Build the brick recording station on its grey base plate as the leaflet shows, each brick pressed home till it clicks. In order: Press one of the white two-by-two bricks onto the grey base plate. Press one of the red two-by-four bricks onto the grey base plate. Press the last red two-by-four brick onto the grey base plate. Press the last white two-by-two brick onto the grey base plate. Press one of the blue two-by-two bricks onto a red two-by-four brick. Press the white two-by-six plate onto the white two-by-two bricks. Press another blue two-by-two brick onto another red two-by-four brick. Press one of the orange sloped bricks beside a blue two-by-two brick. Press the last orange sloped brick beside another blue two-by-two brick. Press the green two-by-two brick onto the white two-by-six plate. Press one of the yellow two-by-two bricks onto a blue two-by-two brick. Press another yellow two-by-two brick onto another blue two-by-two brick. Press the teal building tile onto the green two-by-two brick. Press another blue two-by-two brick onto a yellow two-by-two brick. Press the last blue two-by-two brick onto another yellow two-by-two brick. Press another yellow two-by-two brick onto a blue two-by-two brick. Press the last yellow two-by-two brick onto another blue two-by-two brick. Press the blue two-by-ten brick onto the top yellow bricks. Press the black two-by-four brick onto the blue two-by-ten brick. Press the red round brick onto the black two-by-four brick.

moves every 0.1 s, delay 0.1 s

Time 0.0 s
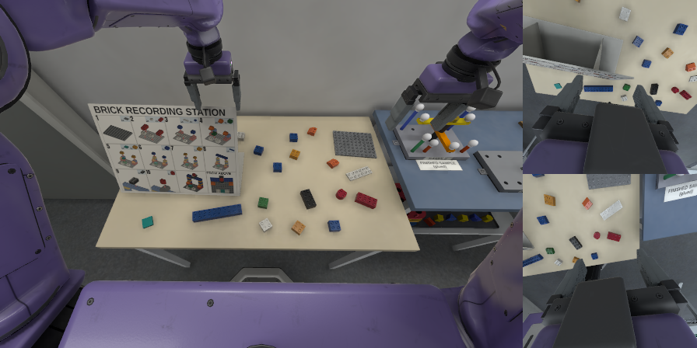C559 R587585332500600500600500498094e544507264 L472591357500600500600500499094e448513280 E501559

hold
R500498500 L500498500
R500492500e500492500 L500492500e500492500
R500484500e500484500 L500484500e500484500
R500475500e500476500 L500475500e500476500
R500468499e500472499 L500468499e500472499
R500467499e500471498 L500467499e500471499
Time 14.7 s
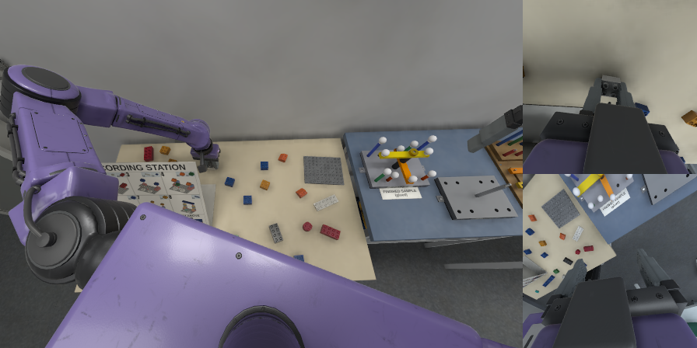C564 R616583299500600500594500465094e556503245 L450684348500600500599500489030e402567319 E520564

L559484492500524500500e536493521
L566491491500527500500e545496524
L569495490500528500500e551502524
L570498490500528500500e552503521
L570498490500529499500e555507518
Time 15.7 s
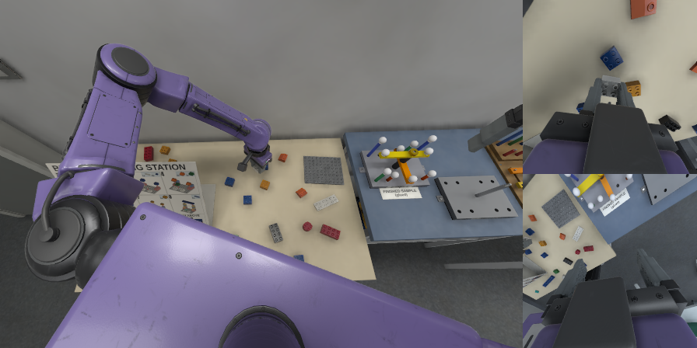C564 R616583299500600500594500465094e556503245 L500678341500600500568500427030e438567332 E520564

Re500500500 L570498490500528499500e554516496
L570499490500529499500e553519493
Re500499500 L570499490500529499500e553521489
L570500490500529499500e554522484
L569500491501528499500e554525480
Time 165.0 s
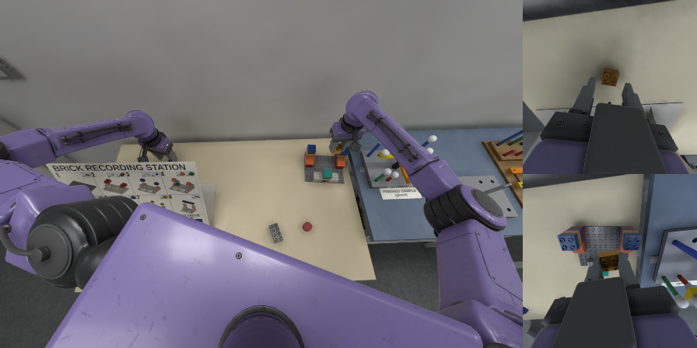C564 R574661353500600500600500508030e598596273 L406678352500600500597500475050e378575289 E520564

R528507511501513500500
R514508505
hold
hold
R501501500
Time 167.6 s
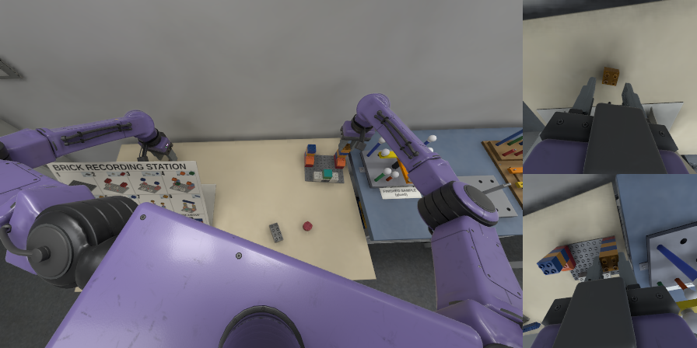C564 R583667357500600501600500493030e595596276 L406678352500600500597500475050e378576289 E520564

hold
hold
hold
R500499500
hold
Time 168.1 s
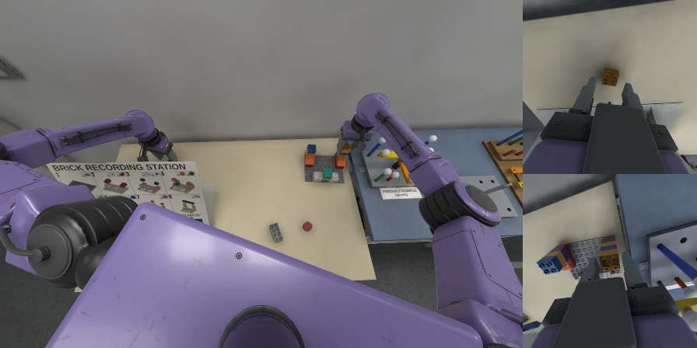C564 R583666357500600500600500493044e595596275 L406678352500600500597500475050e378576289 E520564

hold
R500492500e502500498 L500505500
R498483497e507498496 L500510500
R490473489500498500500e517496490 L500517500
R480470478500497500506e525495484 L501522500
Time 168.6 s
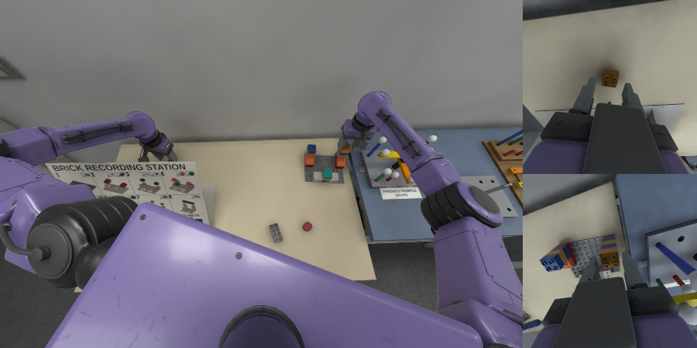C564 R583664356500600500600500493044e596596275 L406680352500600500597500475050e378575290 E520564

R469478464500495500500e529499479 L501522500
R459491453500493500500e527504476 L501519500
R453504446499492500500e522507477
R451512444499492500500e516511479 L500506500
R451517443499492500500e511512482
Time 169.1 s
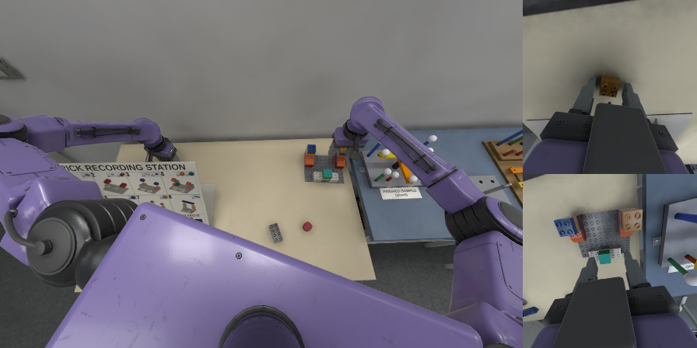C564 R569658341500600501600500501050e606596267 L406687352500600500597500475050e383571299 E520564

R450518443499492501500e507513485 L500501500500500500460
R450519443499492501500e504514487 L500500500500500500460
R450519443499492501500e500514490 L500500500500500500460
R450519443499492500500e497515493
R450518444499492500500e493516496
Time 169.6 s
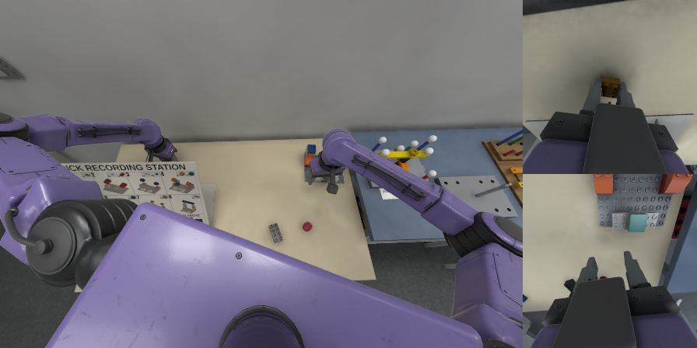C564 R549665319500600500599500512050e609601261 L406688352500600500597500475030e383571299 E520564

R451518445500492500500e490517498
R451518445500492501500e487518499
R451518445500492501500e484519501
R452517445499492501500e480520502
R455516449499493500500e478519504
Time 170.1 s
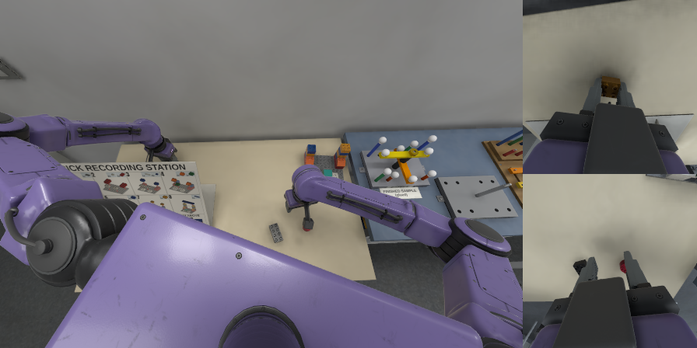C564 R529672297500600501597500523050e605607260 L406688352500600500597500475030e384571300 E520564

R460514455500493500500e478518503
R467512463500495500500e480516503
R474509471500496500500e484513501
R484506480
hold
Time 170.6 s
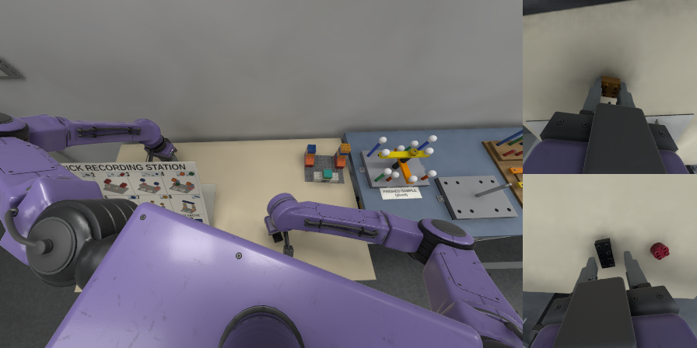C564 R515678281500600500595500531050e597615261 L406688352500600500597500475030e384571299 E520564

R497501496
hold
hold
hold
L501492499
L504484500
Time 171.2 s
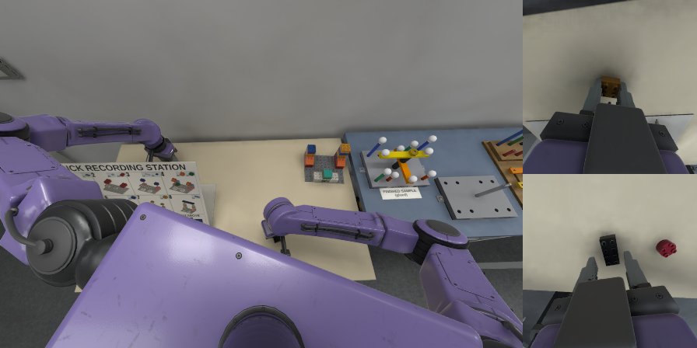C564 R513678279500600500595500531050e595616261 L406688352500600500597500475030e384571300 E520564

L516475500
L530471501500499500500
L547472502500498500500
L559477503
L567482504500498500500
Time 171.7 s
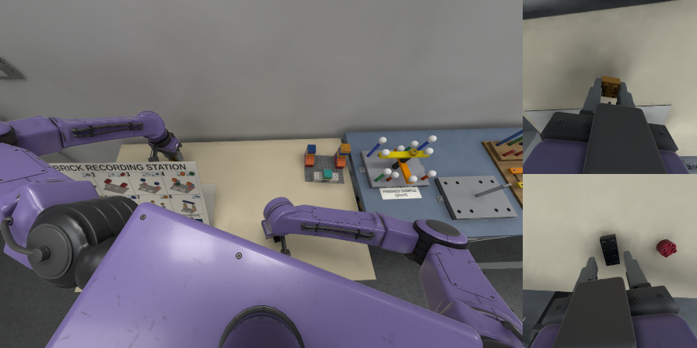C564 R513678279500600500595500531050e595616262 L416678353500600501597500476030e381571296 E520564

L570487503499498500500
L571489503500497499500e538481543
L572490502500497499500e542483541
L572490503500497499500e546487539
L572490503500497499500e550488537
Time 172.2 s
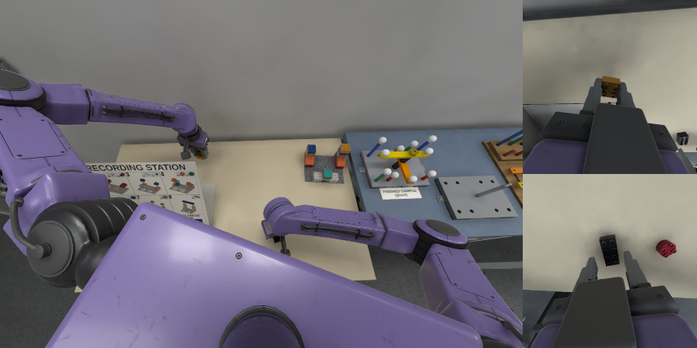C564 R513678279500600500595500531050e595616261 L444673354500600500598500480030e394563312 E520564

L572489503e551490533
L572490503500497500500e552492529
L572490503e553493525
L572490503500497500500e555497522
L572489503500497499500
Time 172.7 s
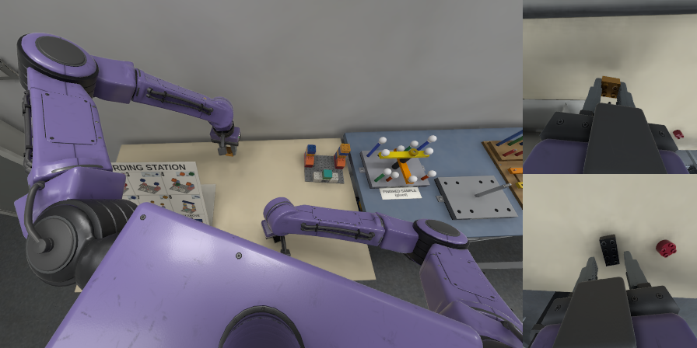C564 R513678279500600500595500531050e595616261 L472669355499600500599501483030e415558325 E520564

L571489503500497499500
L571489503
L572490503500498499500e556505508
L572490503500497499500e555509505
L571490503e554509501
